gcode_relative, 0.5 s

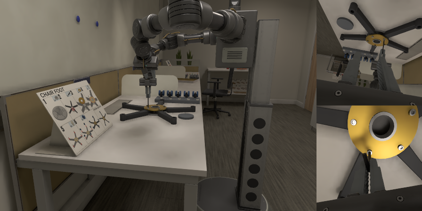R 563 -85 130, 0 -1 -100, -99 -12 0, 5. L 449 267 306, 0 -71 -71, 100 0 0, 30. Base. Camera 142 1365 429, 23 -94 -24, -97 -23 0

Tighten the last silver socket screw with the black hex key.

T1 G91 G1 X-3.5 Y2.0 Z-0.2 A-0.2 B0.3 C-58.5 S0.0
